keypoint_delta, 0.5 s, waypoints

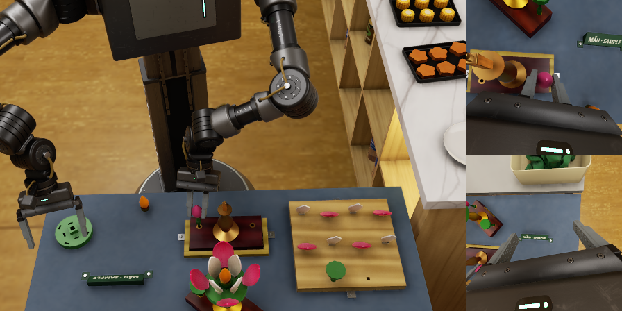R -425 1122 672, 13 87 -48, -97 0 -25, 110. L -123 1300 851, -8 82 -57, -99 1 15, 28. Base. Camera 1382, -1 78 63, 100 2 0

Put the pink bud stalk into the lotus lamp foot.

R500500500 L501507502505499500493499502 B500500500
